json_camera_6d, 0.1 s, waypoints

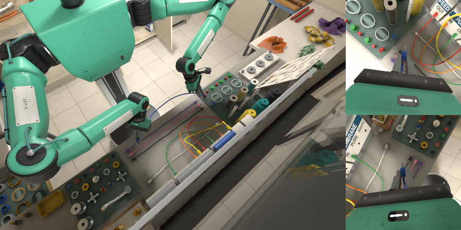R -170 116 778, -11 82 56, -97 -21 11, 13. L 157 -124 892, 47 52 71, -30 85 -43, 13. Base. Camera 923, 0 -45 -89
{"right": {"position": [-0.170, 0.116, 0.778], "rotation": [-0.208, 0.529, -0.823, -0.972, -0.209, 0.111], "gripper": 0.013}, "left": {"position": [0.157, -0.124, 0.892], "rotation": [0.830, 0.014, -0.558, -0.302, 0.852, -0.428], "gripper": 0.013}, "base": [0.000, 0.000, 0.000]}

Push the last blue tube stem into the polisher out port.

{"right": {"position": [-0.125, 0.089, 0.760], "rotation": [-0.064, 0.549, -0.833, -0.997, -0.062, 0.035], "gripper": 0.000}, "left": {"position": [0.170, -0.126, 0.862], "rotation": [0.799, 0.092, -0.595, -0.400, 0.819, -0.412], "gripper": 0.000}, "base": [0.000, 0.000, -0.001]}
